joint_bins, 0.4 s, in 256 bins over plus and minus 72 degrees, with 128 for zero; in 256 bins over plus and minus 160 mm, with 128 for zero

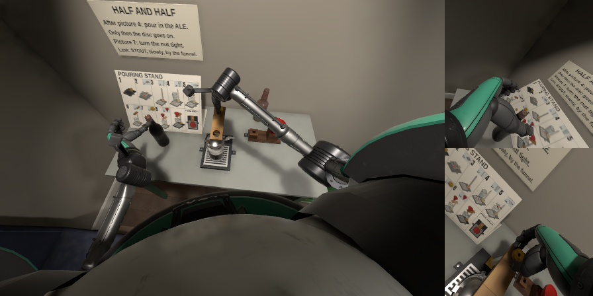R joints 26 21 -38 107 5 -86 46, 499 -104 254, 2 -1 -100, 99 -12 2, 29, tips 15 24 124, 24 66 125, 7 70 126, -10 42 56, -22 42 51. L joints -19 22 -19 123 126 49 -30, 460 208 292, 90 -33 -27, -35 -94 0, 88, tips 15 5 124, 21 -98 126, 4 -98 125, -13 -98 121, -28 -97 106. Torso joints 412. Base. Head -14 60. Camera 67 -16 704, 47 -12 -87, -24 -97 0

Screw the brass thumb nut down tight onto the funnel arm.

137 146 128 118 196 156 44 107 128 127 128 128 131 128 128 130 128 128 127 132 128 127 132 128 128 128 128 128 128 128 235 128 128 128 128 128 128 128 128 128 128 128 128 128 128 128 128 128 128 128 128 128
